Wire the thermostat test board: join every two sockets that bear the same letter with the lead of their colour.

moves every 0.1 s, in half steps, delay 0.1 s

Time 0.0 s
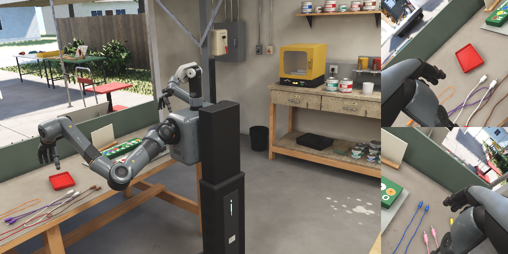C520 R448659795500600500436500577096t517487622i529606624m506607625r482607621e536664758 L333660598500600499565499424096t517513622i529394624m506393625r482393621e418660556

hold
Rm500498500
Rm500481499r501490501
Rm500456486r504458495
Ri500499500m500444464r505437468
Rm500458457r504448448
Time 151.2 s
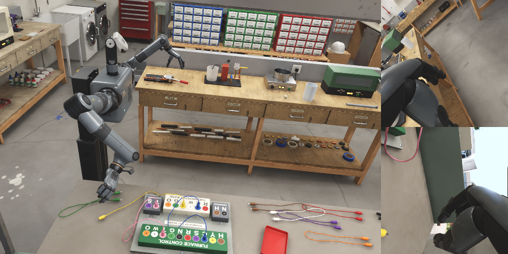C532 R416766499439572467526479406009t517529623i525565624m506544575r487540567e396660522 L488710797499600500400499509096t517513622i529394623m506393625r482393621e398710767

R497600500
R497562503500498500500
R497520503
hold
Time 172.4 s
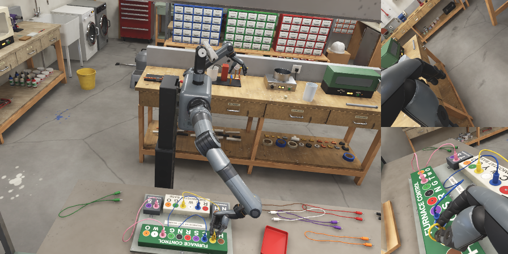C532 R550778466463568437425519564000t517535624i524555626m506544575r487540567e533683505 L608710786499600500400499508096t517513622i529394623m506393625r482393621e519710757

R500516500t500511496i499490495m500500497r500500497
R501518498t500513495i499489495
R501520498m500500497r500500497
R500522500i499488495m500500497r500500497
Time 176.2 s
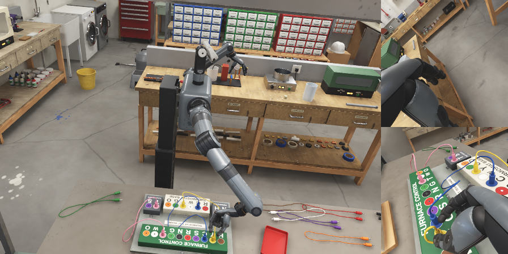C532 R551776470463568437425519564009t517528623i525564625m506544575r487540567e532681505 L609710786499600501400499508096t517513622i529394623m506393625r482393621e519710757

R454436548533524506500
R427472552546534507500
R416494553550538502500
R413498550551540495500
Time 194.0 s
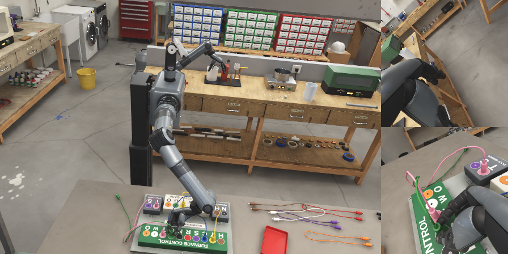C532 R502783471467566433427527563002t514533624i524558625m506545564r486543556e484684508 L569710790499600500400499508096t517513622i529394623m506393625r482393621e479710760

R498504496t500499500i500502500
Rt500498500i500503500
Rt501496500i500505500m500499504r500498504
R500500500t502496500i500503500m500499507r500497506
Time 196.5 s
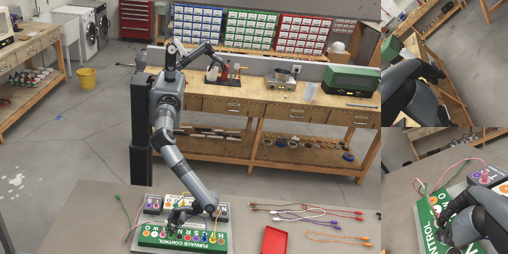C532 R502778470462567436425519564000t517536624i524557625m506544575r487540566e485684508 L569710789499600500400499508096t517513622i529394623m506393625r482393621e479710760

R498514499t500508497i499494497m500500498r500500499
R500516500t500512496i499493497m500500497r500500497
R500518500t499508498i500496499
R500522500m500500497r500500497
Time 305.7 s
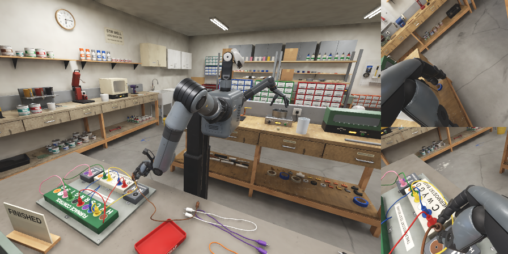C519 R437637433435569469474518595000t514536623i525559625m506545563r486543556e503526391 L689574612500600501411499546096t517513622i529394623m506393625r482393621e595573620

R502508501t505510497i499488496
Rt504506499i499492498
hold
hold
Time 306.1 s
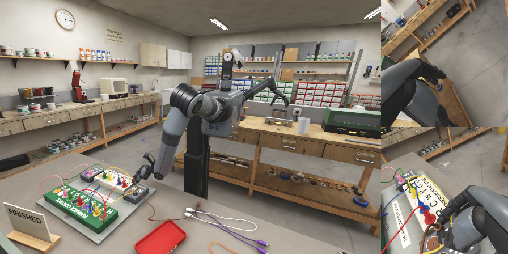C519 R437640433435569469474518595001t515535623i525560625m506545563r486543556e501529391 L689574613500600501411499546096t517513622i529394623m506393625r482393621e595573620

hold
hold
hold
hold
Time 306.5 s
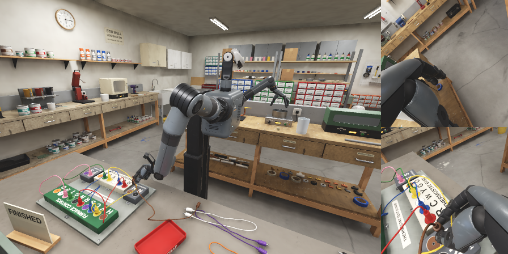C519 R437640433435569469474518595001t516534623i525560625m506545563r486543556e501529391 L689574612500600501411499546096t517513622i529394623m506393625r482393621e595573620

hold
hold
hold
hold
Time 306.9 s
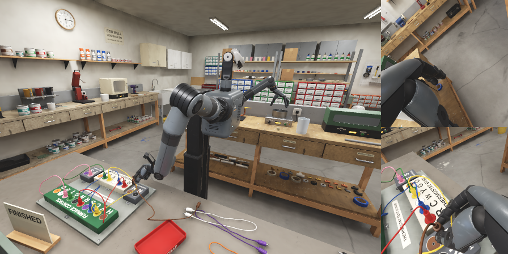C519 R437640433435569469474518595001t516534623i525560625m506545563r486543556e501529391 L689574613500600501411499546096t517513622i529394623m506393625r482393621e595573620

hold
hold
hold
hold
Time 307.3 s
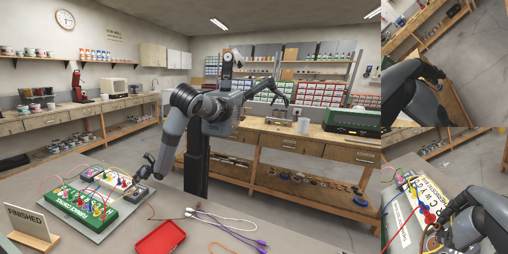C519 R437640433435569469474518595001t516534623i525560625m506545563r486543556e501529391 L689574613500600501411499546096t517513622i529394623m506393625r482393621e595573620

hold
hold
hold
hold
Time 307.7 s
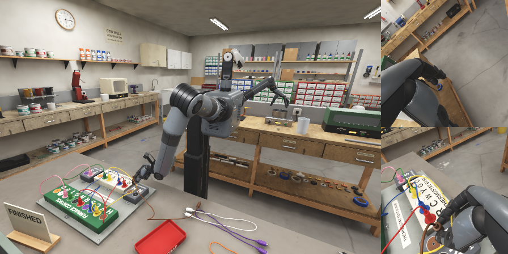C519 R437640433435569469474518595001t516534623i525560625m506545563r486543556e501529391 L689574613500600501411499546096t517513622i529394623m506393625r482393621e595573620

hold
Rt501508497i499492497
hold
hold
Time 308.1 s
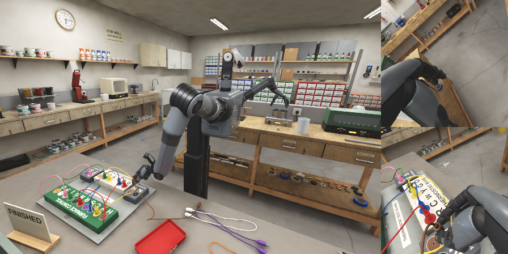C519 R437640433435569469474518595001t516534623i525560625m506545563r486543556e501529391 L689574613500600501411499546096t517513622i529394623m506393625r482393621e595573620

hold
hold
hold
hold
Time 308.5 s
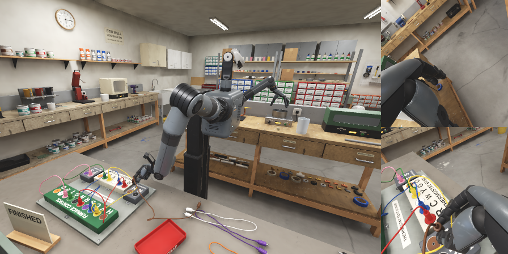C519 R437640433435569469474518595001t515535623i525560625m506545563r486543556e501529391 L689574613500600501411499546096t517513622i529394623m506393625r482393621e595573620

hold
hold
hold
hold
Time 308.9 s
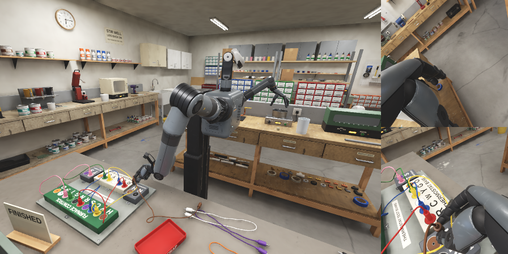C519 R437640433435569469474518595001t515535623i525560625m506545563r486543556e501529391 L689574613500600501411499546096t517513622i529394623m506393625r482393621e595573620

hold
hold
hold
hold
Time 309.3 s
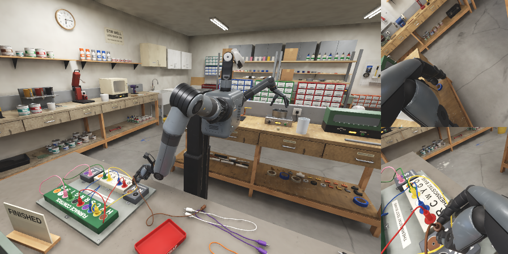C519 R437640433435569469474518595001t515535623i525560625m506545563r486543556e501529391 L689574613500600501411499546096t517513622i529394623m506393625r482393621e595573620

hold
hold
hold
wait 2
R499502498
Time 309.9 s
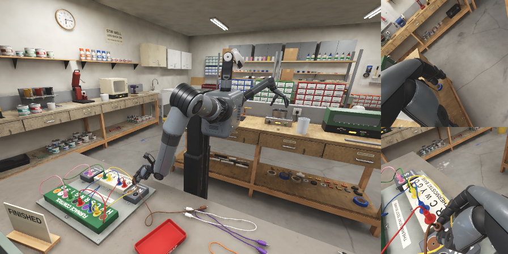C519 R437640433435569469474518595001t515535623i525560625m506545563r486543556e501529391 L689574613500600501411499546096t517513622i529394623m506393625r482393621e595573620

R495504494496500499500
R494506494494500498500
R494504494492500498500
R494504494492500498500
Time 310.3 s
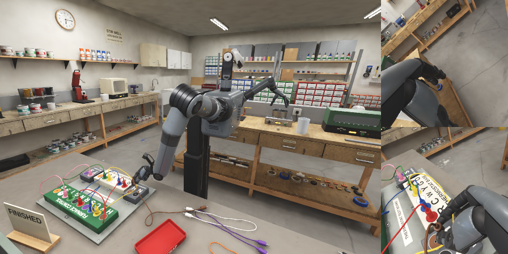C519 R436641432436569467474521594001t515535623i525560625m506545563r486543556e501529391 L689574613500600501411499546096t517513622i529394623m506393625r482393621e595573620

R494504494494500498500
R494504492494500498500
R494504492492500498500
R494506492492500498500
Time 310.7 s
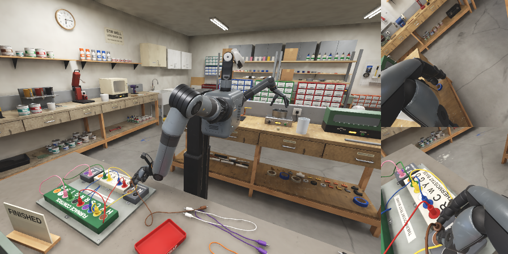C519 R435642430437568463475526593001t515535623i525560625m506545563r486543556e500529391 L689574613500600501411499546096t517513622i529394623m506393625r482393621e595573620

R494506492494500498500
R494504492494500498500
R494504492492500498500
R495506494494500498500
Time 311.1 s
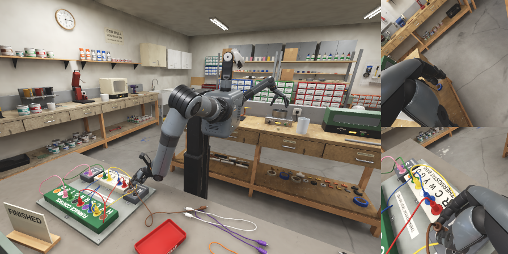C519 R434643428438567460475531592001t515535623i525560625m506545563r486543556e500530391 L689574613500600501411499546096t517513622i529394623m506393625r482393621e595573620

R499508498
R500508500
R500506500
R500506500
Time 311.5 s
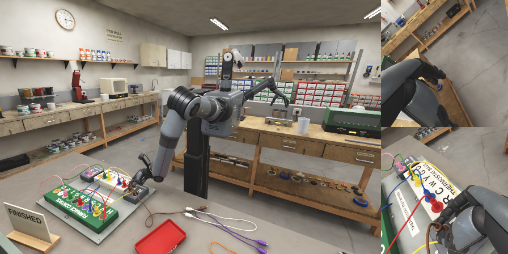C519 R433645428438567459476533591001t515535623i525560625m506545563r486543556e499531391 L689574613500600501411499546096t517513622i529394623m506393625r482393621e595573620

R500506500
R500506500
R500506500
R500500500t503510497i499490496
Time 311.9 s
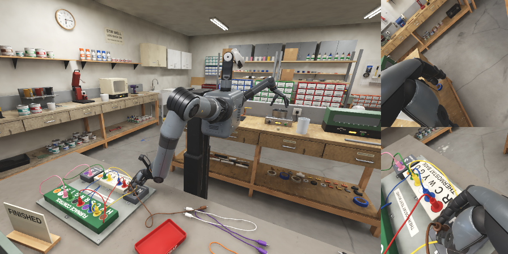C519 R433645428438567459476533591001t515534623i525559625m506545563r486543556e498532391 L689574613500600501411499546096t517513622i529394623m506393625r482393621e595573620

Rt503511497
Ri499489496
hold
hold
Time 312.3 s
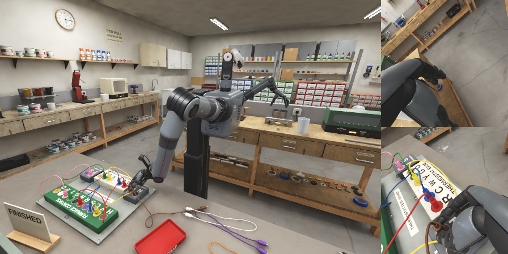C519 R433646428438567459476533591001t515535623i525559625m506545563r486543556e498532391 L689574612500600501411499546096t517513622i529394623m506393625r482393621e595573620

hold
Rt502507499i499493498
R500502500
R500504500
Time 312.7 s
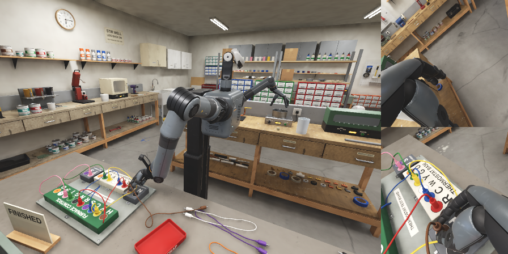C519 R433645428438567459476533591001t515535623i525559625m506545563r486543556e498532391 L689574613500600501411499546096t517513622i529394623m506393625r482393621e595573620

R501506498t502507498
R498506499
R498506499
R498506499t502509497i499491497
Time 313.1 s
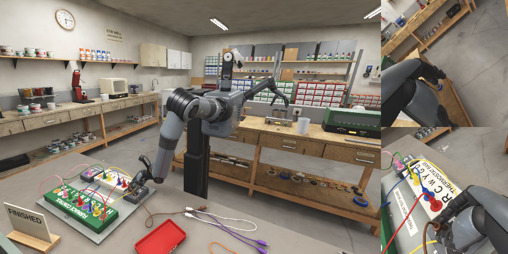C519 R433646428438567459476533591001t515535623i525559625m506545563r486543556e498532391 L689574613500600501411499546096t517513622i529394623m506393625r482393621e595573620

R498508499t502511496i499489496
R500508500t502513495i499488495
R501508498t503515495i499486494
R501510498t503517494i499485494
